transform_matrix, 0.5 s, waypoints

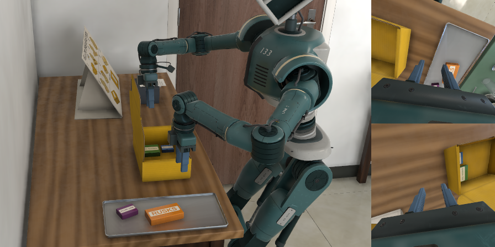R 465 -209 121, -3 30 -95, -7 95 30, 40. L 407 234 125, 1 -1 -100, -15 99 -1, 44. Base. Camera 639 1604 976, -15 -88 -46, -99 15 4
right matrix: -0.997 -0.071 -0.030 0.465 -0.076 0.951 0.299 -0.209 0.008 0.301 -0.954 0.121; gripper: 0.040
left matrix: -0.989 -0.145 0.006 0.407 -0.145 0.989 -0.008 0.234 -0.004 -0.008 -1.000 0.125; gripper: 0.044
base: 0.000 0.000 0.000

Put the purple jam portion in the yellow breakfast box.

right matrix: -0.997 -0.072 -0.029 0.466 -0.078 0.954 0.290 -0.209 0.006 0.291 -0.957 0.121
left matrix: -0.946 -0.324 0.002 0.500 -0.324 0.946 -0.003 0.311 -0.001 -0.004 -1.000 0.115
